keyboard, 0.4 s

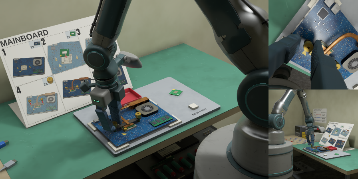R -92 652 965, 8 99 13, 51 -15 85, 25. Camera 710, -3 49 87, 100 5 0

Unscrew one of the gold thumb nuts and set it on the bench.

> d4 f3 s2 e26
